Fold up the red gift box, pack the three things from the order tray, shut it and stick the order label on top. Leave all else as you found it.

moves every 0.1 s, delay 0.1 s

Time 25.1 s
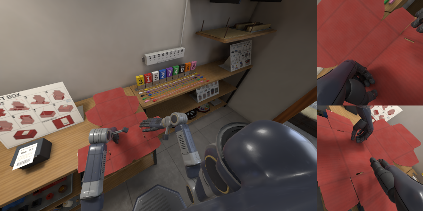C546 R496654340489599504408489537029t555604574i527643597m504653602r483645598l461621588e538634262 L433657325504599489531488406013t515468624i521441625m504439625r488437621l473436609e442631233 E472546

R535505540502490504500 Li501486503m499495503
R529507542502491504500
R512511545501491503500 Li501485503
R495515547501491503500 Lm500494503
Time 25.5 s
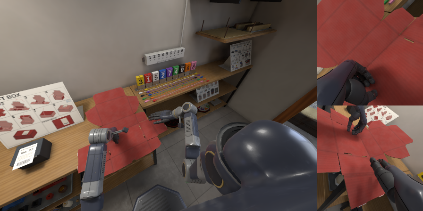C546 R507657358482598504404482523029t555604574i527643597m504653602r483645598l461621588e537631281 L433657325504599489531488406014t515468624i521440625m504439625r488437621l473436609e441631233 E472546

R485517547501492502500 Li501485503
R481517545501492502500
R475516539501492502500
R471513529501493501500 Li501484503
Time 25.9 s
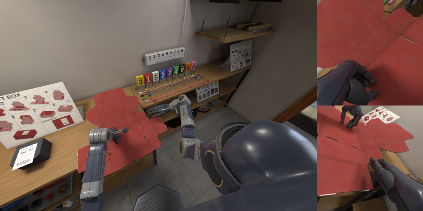C546 R499664377478597502403478510029t555604574i527643597m504653602r483645598l461621588e536622302 L433657325504599489531488406014t515468624i521440625m504439625r488437621l473436609e441631233 E472546

R472505506501494500500
R478496484501494500500 Li501483503
R492489471500495500500i500499501
R504485466500495500500i500499501 Lm500493503
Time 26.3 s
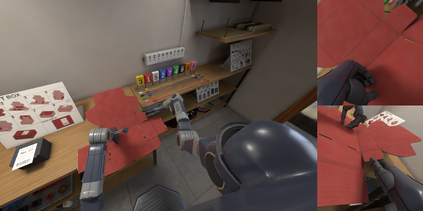C546 R491663374477597500403477501029t555604574i526642597m504653602r483645598l461621588e533622302 L433657324504599489531488406014t515468624i521440625m504438625r488437621l473436609e442631233 E472546

R506485464500493500500i500499502 Li501483503
R500487464500492500500i501500501 Li501483503
R488490468500492500500 Li501483503
R477494472499493500500i503503497
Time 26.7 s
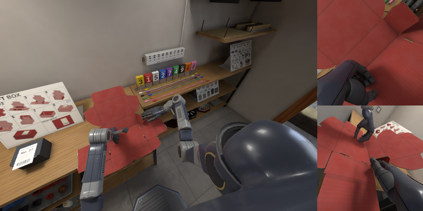C546 R489657358478597498403477490028t555604574i526642599m503653602r483645598l461621588e534627292 L433657325504599489531488406015t515468624i521439625m504438625r488437621l473436609e441631233 E472546

R472499480 Li501482503
R475501488i500501498 Lm501494502
R501499495500504501500
R530496499500509502500i499500500m501501500
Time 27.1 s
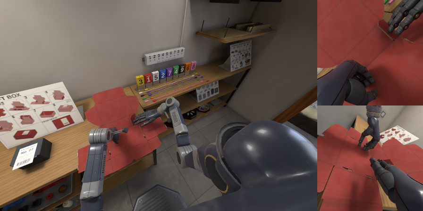C546 R486656353477597498403477492030t555604574i527643597m504653602r483645598l461621588e533629288 L433657325504599489531488406015t515468624i521439625m505437625r488437621l473436609e442631233 E472546

R545496497500510503500 Lm500495503
R547498492500510503500m501500500
R547500484500509503500m500499500
R546502477499508503500 Li501482503
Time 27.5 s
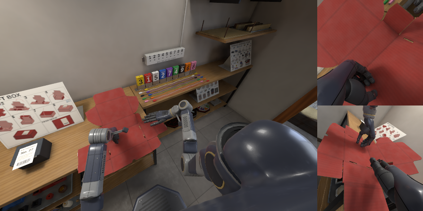C546 R503655349472596502404472505029t555604574i527644597m505652604r483645598l461621588e537632278 L433657325504599489531488406015t515468624i521439625m504438626r488437621l473436609e441631233 E472546

R545505474500508503500m500499500
R544508472500508503500m500499500 Lm499496502
R537516467500507504500m500503495 Li501482503
R528524463500506505500l500499500
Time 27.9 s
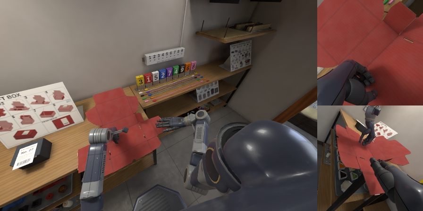C546 R521659336467594506407466516027t555604574i527644597m504648609r483645598l461621588e537634264 L433657325504599489531488406015t515468624i521438626m504437626r488437621l473436609e441631233 E472546

R523529462500506506500
R518532464501506506500
R505540475501503506500l499504495 Lm500497501
R490544486501500505500m500499500
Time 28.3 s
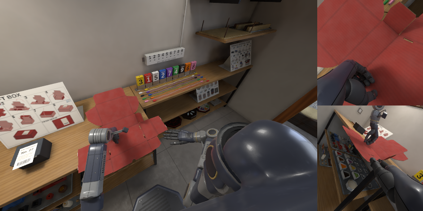C546 R528673322459590511412457522028t555604574i527644597m504650606r483645598l461619590e534633251 L433657325504599489531488406016t515468624i521438626m504437626r488437621l473436609e441631234 E472546

R477530489500498503500m500503496 Li502483502
R470509487500497500500 Lm500498501
R477486490500497497500
R487469494499497494500
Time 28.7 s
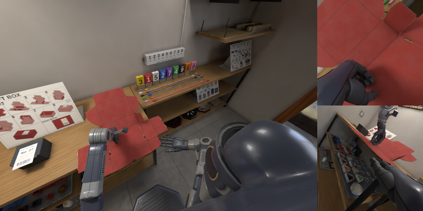C546 R518679317457590510412456519028t555604574i527643597m504650607r483645598l461621588e535631243 L433657325504599489531488406015t515468624i521438625m504437626r488437621l473436609e441631233 E472546

R490461496498496493500
R486461495498495492500i500501499 Lm499498501
R478466491499493492500i501501498 Lm499499501
R470474488499492492500i501501498
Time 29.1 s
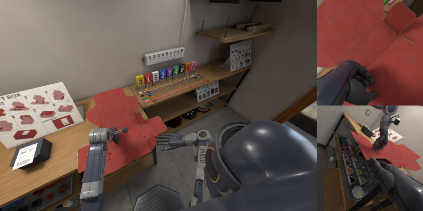C546 R512663314468595505406468513027t555604574i525642599m504650606r483645598l461621588e536630239 L433657325504599489531488406015t515468624i521438625m504438626r488437621l473436609e441631233 E472546

R465490487499493491500i502502498
R464505487499493491500i502502497
R470516490499494493500i501502498
R481518495500496495500i500500499m501504495 Lm500499501
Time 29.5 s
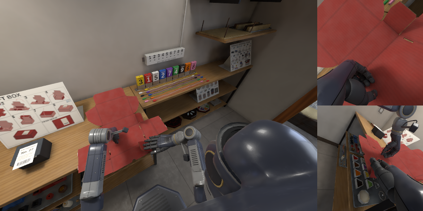C546 R498663309481598500402481503028t555604574i527644596m504650606r483645598l461621588e540630237 L433657325504599489531488406015t515468624i521438625m504438626r488437621l473436609e441631233 E472546

R503499501501502502500i499500500m501504494
R525479506501508510500
R541481513501511512500m500503495
R546493517501510511500m500500499
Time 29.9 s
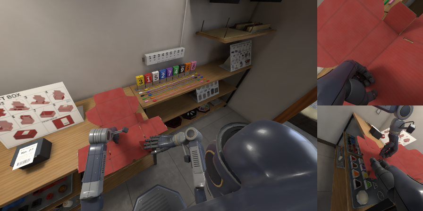C546 R509659312470595505406469513029t555604574i527644596m505651605r483645598l461621588e538629236 L433657325504599489531488406015t515468624i521438625m504438626r488437621l473436609e441631234 E472546

R530499513501506507500m500499500
R511500506500503502500
Rm500504495 Lm501499500
Li501483503
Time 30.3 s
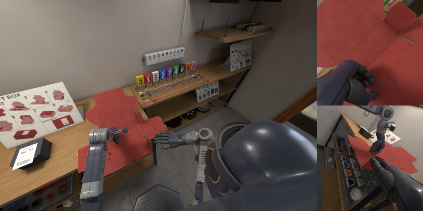C546 R514658314466594506408465517027t555604574i526644596m505648609r483645598l461621588e536630239 L433657325504599489531488406015t515468624i521438625m504438625r488437621l473436609e441631233 E472546

hold
hold
R499501501
R499502502 Lm499500500
